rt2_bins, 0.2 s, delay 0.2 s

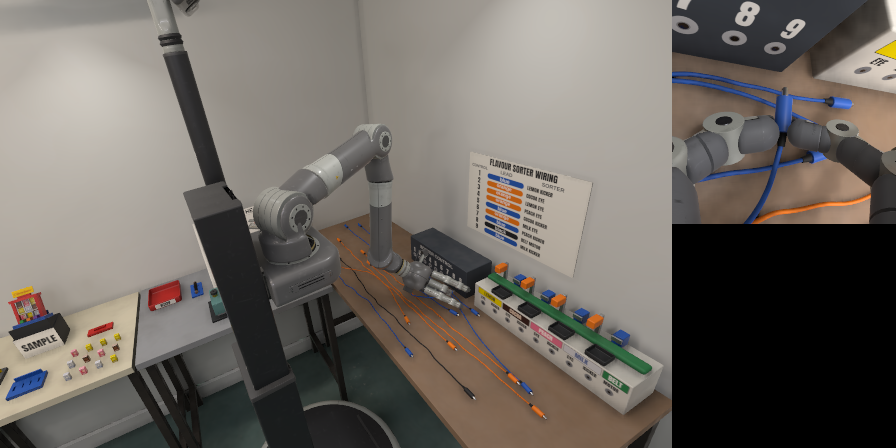R 572 -23 43, 66 -44 -61, -15 -87 47, 5, tips 0 -16 158, 30 95 176, 0 13 160, -30 102 173. Base. Camera -148 -779 882, 36 82 -45, 88 -46 -14

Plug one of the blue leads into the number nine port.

0 135 129 128 128 130 130 255 128 128 128 128 128 128 128 128 128 128 125 129 128 128 128
